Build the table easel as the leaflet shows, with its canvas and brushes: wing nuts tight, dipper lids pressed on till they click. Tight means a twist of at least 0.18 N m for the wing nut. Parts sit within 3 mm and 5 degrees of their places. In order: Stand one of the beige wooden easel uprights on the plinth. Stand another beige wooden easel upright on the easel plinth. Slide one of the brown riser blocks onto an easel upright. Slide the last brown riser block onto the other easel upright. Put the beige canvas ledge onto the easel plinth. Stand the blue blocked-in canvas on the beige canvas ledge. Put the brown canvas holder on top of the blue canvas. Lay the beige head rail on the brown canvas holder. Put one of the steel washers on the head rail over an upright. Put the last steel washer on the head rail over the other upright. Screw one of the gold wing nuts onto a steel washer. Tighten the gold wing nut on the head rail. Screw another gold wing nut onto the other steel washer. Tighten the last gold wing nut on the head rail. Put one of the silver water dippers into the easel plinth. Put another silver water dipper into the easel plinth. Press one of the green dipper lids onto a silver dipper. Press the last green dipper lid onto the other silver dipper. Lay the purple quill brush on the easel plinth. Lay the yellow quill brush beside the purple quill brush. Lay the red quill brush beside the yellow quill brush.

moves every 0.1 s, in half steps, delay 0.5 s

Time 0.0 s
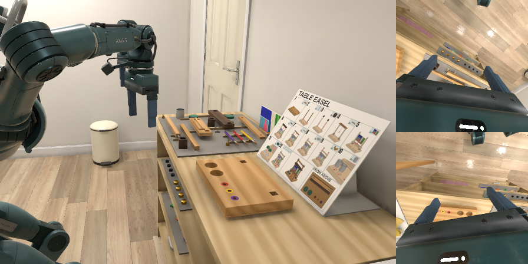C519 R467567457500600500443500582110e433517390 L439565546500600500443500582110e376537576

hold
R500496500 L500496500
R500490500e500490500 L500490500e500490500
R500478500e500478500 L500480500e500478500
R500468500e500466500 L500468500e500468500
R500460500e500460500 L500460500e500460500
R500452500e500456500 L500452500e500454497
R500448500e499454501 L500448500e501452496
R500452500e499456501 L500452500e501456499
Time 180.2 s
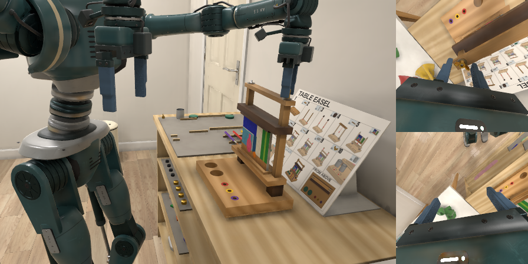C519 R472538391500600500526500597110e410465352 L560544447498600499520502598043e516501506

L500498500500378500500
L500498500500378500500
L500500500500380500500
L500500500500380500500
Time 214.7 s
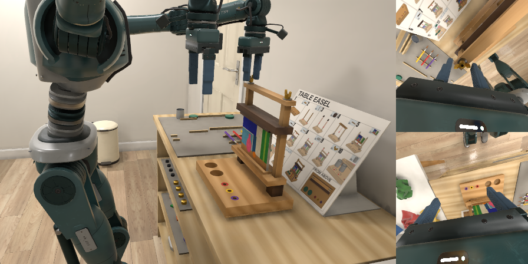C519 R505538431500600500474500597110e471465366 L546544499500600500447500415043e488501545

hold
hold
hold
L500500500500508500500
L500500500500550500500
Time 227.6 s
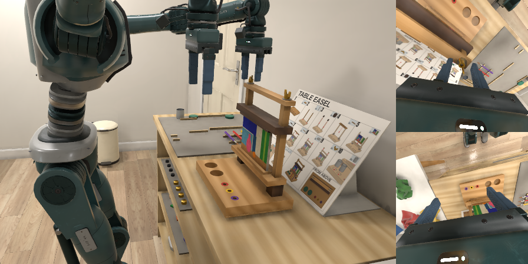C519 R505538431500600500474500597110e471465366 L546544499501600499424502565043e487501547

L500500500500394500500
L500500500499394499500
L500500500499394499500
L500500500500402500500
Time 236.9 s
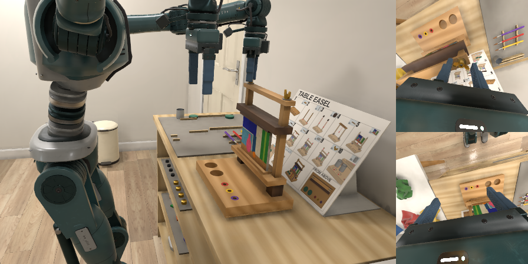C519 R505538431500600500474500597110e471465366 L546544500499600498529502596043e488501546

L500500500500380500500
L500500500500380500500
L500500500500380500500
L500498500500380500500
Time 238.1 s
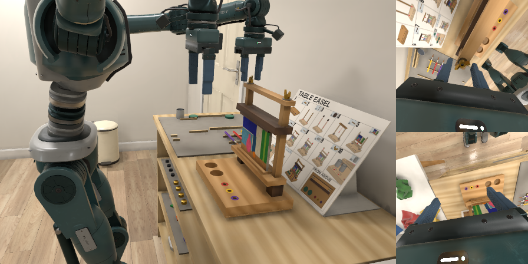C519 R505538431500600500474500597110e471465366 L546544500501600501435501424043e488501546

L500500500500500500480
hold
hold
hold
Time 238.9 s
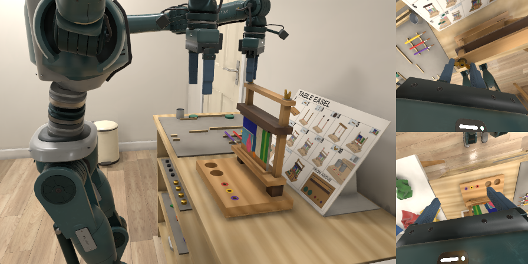C519 R505538431500600500474500597110e471465366 L546544499500600501462501408035e488501545

L500500500500614500500
L500500500500588500500
L500500500500558500500
L500500500500544500500
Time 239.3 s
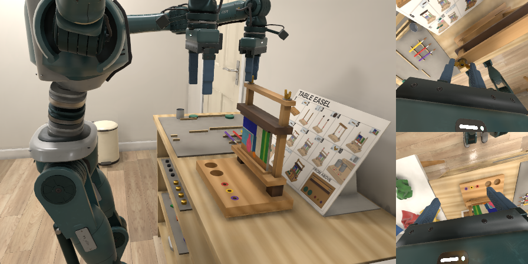C519 R505538431500600500474500597110e471465366 L546544500501600501424501435034e488501546

L500500500500540500500
L500500500500540500500
L500500500500544500500
L500500500500572500500
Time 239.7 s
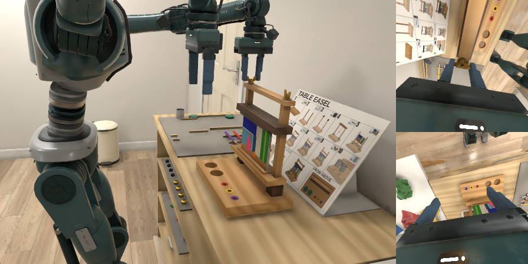C519 R505538431500600500474500597110e471465366 L546544500501600500401501488034e488501547

L500500500500604500500
L500500500500618500500
L500500500500620500500
L500500500500620500500
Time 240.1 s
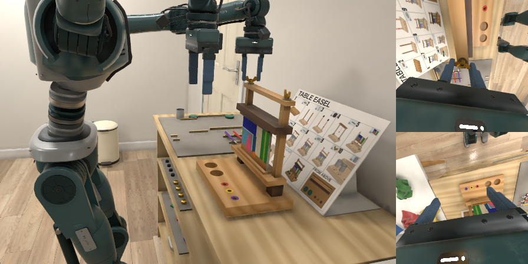C519 R505538431500600500474500597110e471465366 L546544500501600499402502522034e488501547

L500500500500622500500
L500500500500620500500
L500500500501614499500
L500500503501572499500
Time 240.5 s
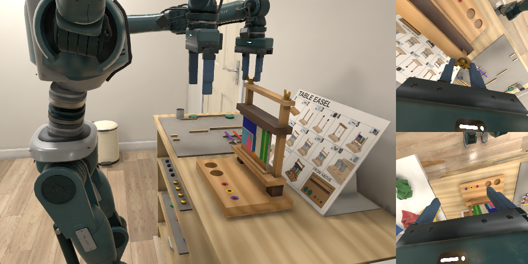C519 R505538431500600500474500597110e471465366 L546544499501600498444502583034e488501547

L500500503500526500500
hold
hold
L500500500500496500514
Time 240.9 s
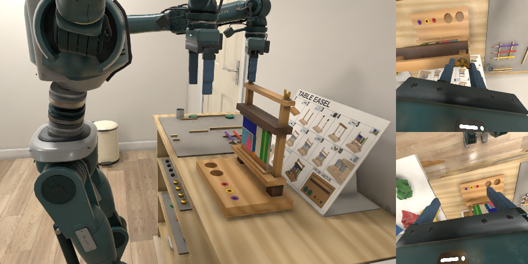C519 R505538431500600500474500597110e471465366 L546544499499600498528502596034e488501546

L500500500500486500509
L500500500500452500500
L500500500500418500500e500508503
L500500500500400500500
L500502500500394500500
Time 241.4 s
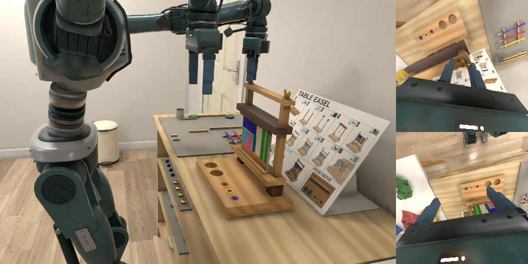C519 R505538431500600500474500597110e471465366 L546544499499600498538503592038e488501546

L500500500500390500500
L500500500500388500500
L500500500500390500500
L500500500500392500500
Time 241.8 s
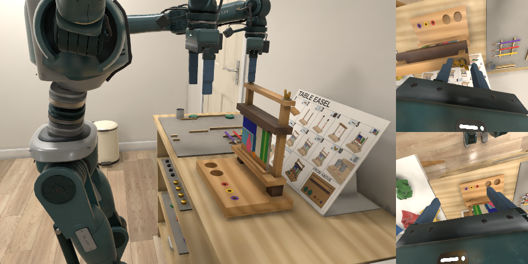C519 R505538431500600500474500597110e471465366 L546544499500600497496503600043e488502547

L500500500500390500500
L500500500500390500500
L500500500500390500500
L500498500500390500500
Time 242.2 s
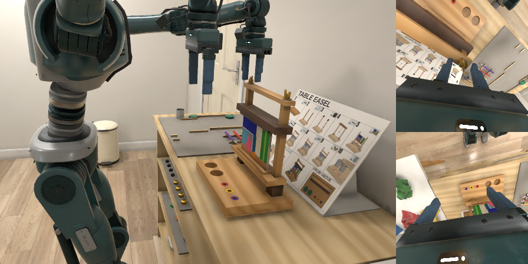C519 R505538431500600500474500597110e471465366 L546544499501600499419502558043e488502547

L500498500500390500500
L500500500500390500500
L500502500500390500500
L500500500500390500500
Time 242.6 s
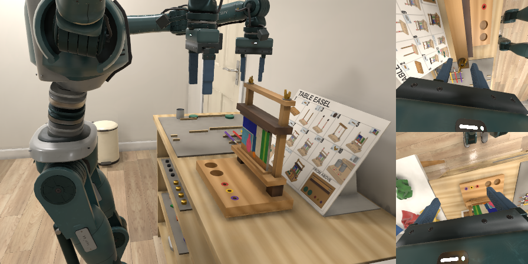C519 R505538431500600500474500597110e471465366 L546544499502600500400502491043e488501546

L500500500500390500500
L500500500500390500500
L500500500500390500500
L499500499501390499500
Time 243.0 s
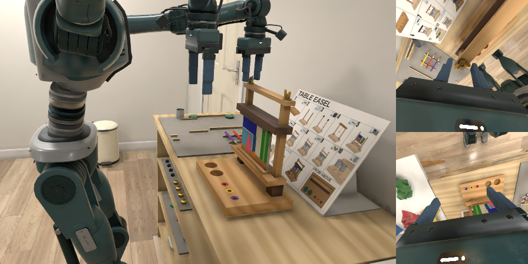C519 R505538431500600500474500597110e471465366 L546544499500600501447501415043e488501545

L499500499501390499500
L499500501500398500500
L499500501500436500500
L500500500500476500500
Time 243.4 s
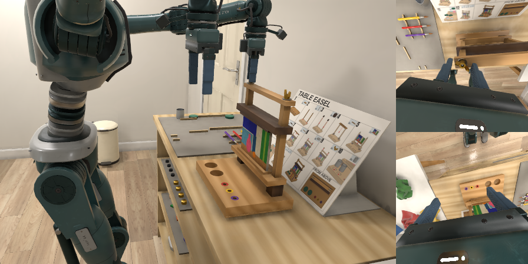C519 R505538431500600500474500597110e471465366 L546544500499600501516501401043e488501544

hold
hold
L500500500500502500463
hold
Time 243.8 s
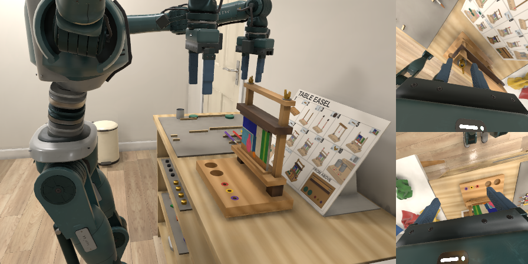C519 R505538431500600500474500597110e471465366 L546544500498600501579502439043e488501544

hold
hold
hold
hold
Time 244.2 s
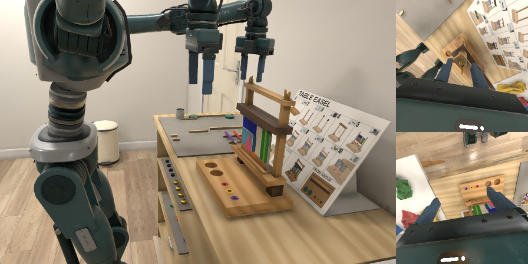C519 R505538431500600500474500597110e471465366 L546544499498600501582502442043e488501544

L500500500500506500500
L500500500500542500500
L500500500500582500500
L500500500500602500500
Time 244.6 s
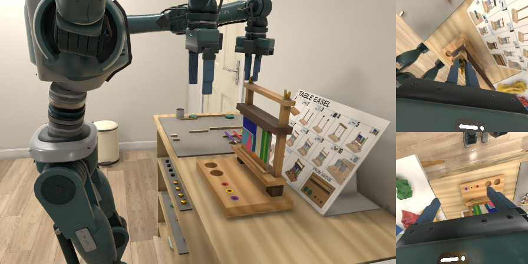C519 R505538431500600500474500597110e471465366 L546544499498600501581502442014e488501544

L500500500500604500500
L500500500500604500500
L500502500500604500500
L500500500500604500500
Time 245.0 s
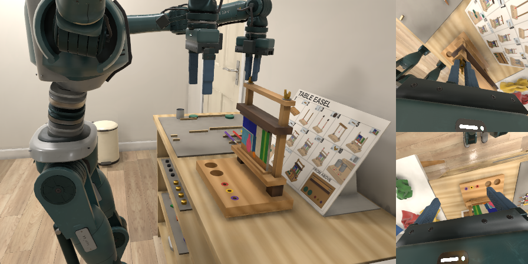C519 R505538431500600500474500597110e471465366 L546544499499600501567502426013e488501544

L500500500500604500500
L501500501500604500500e501508501
L500500500500602500500
L499500501500582500500
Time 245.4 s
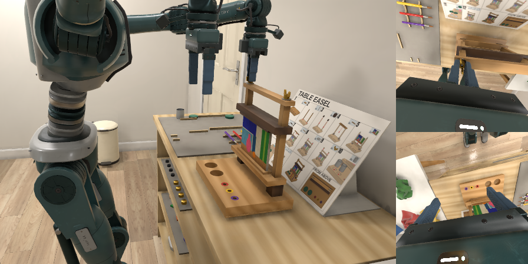C519 R505538431500600500474500597110e471465366 L546544499500600501487501401013e488501545

L499500501500562500500
L501500501500552500500
L500500500500552500500
L500500500500550500500
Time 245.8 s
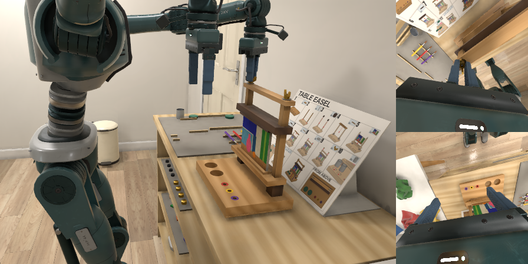C519 R505538431500600500474500597110e471465366 L546544499501600500428501431013e488502545

L500500500500550500500
L500500500500550500500
L499500501500550500500
L500500500500538500500
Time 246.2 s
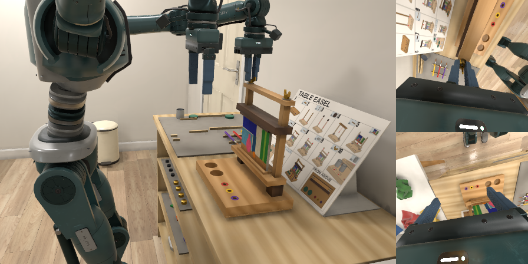C519 R505538431500600500474500597110e471465366 L546544499501600499403501476013e488502546

L500500500500526500500
L500500500499520499500
L500500500500518497500
L500500500501518499500
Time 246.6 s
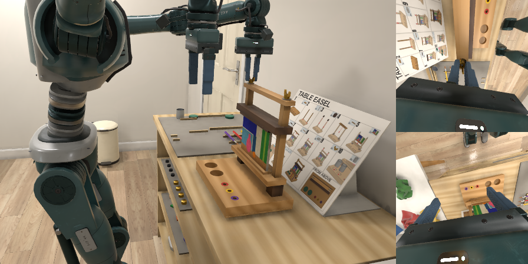C519 R505538431500600500474500597110e471465366 L546544499501600499401501512013e488502546

L500500500500498500500
hold
hold
hold
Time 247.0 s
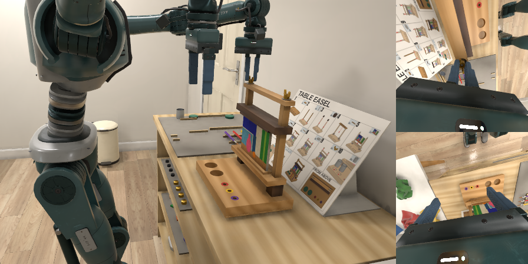C519 R505538431500600500474500597110e471465366 L546544499501600498403501526013e488502547

hold
L500500500500500500540
L500500500500500500540
L500500500500500500537
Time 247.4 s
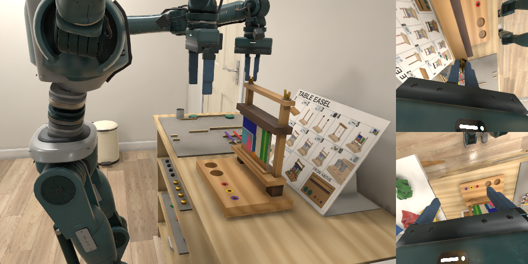C519 R505538431500600500474500597110e471465366 L546544499501600499404501527013e488502547

hold
hold
hold
L500496500
L500476500
